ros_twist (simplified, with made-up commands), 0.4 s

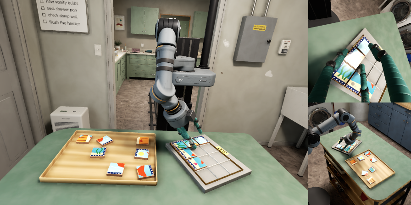R 475 -11 51, -23 55 -80, -30 75 60, 76. Base. Camera 1117 -240 475, -93 6 -37, 4 100 6

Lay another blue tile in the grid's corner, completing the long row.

twist: {linear: {x: 0.005, y: -0.025, z: 0.064}, angular: {x: 0.00, y: 0.00, z: -0.13}}
gripper: {position: 0.076}
cmd_vel: {linear: {x: 0.000, y: 0.000}, angular: {z: 0.000}}
